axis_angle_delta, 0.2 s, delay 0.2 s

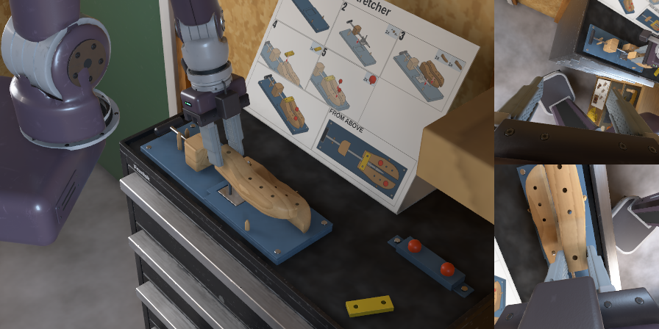R 259 -352 104, -15 -18 -97, -75 66 0, 31. L 336 12 323, 11 -42 -90, -54 -79 30, 94. Base. Camera -737 -585 917, 76 15 -63, 19 -98 -1

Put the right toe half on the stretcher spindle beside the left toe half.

right position: -0.1 0.1 -2.5; rotation: -0.87 0.43 -0.24 0.1; gripper: 0.0
left position: 0.0 0.0 0.0; rotation: -0.68 -0.74 -0.01 0.1
base: 0.0 0.0 0.0
